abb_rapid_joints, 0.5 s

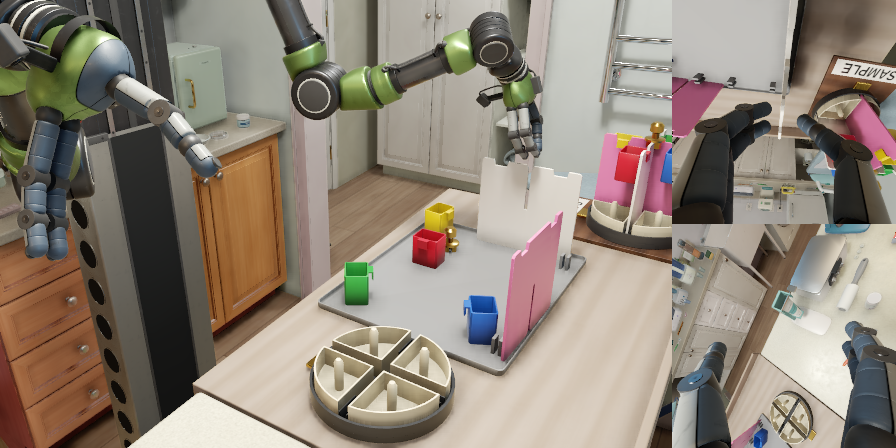R joints 30 18 120 43 -75 119, 631 -431 443, 65 -21 -73, -68 -59 -44, 126, tips 0 -75 146, 12 74 147, -12 74 147. L joints 23 15 100 -33 -84 -106, 572 479 231, 34 3 -94, -11 99 0, 28, tips 0 23 146, 12 -22 147, -12 -22 147. Torso joints 826. Base. Camera 1049 -656 629, -60 68 -43, 76 65 -3
T_ROB_R: MoveAbsJ [30.0,18.3,120.4,42.8,-74.9,118.6], vmax, fine, tool0;
T_ROB_R: g_MoveTo 126.1;
T_ROB_R: Set_thumb [0.0,-74.9,145.6];
T_ROB_R: Set_index [11.5,73.6,146.7];
T_ROB_R: Set_middle [-11.5,73.6,146.7];
T_ROB_L: MoveAbsJ [23.3,14.7,100.0,-32.5,-84.4,-105.6], vmax, fine, tool0;
T_ROB_L: g_MoveTo 27.7;
T_ROB_L: Set_thumb [0.0,23.1,145.7];
T_ROB_L: Set_index [11.5,-21.8,146.6];
T_ROB_L: Set_middle [-11.5,-21.6,146.9];
Set_torso [825.9];
Set_base [0.0,0.0,0.0];

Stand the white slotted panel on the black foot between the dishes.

T_ROB_L: MoveAbsJ [23.2,13.0,97.6,-32.9,-80.7,-103.1], vmax, fine, tool0;
T_ROB_L: g_MoveTo 33.6;
T_ROB_L: Set_thumb [0.0,26.1,145.7];
T_ROB_L: Set_index [11.5,-24.8,146.6];
T_ROB_L: Set_middle [-11.5,-24.6,146.9];
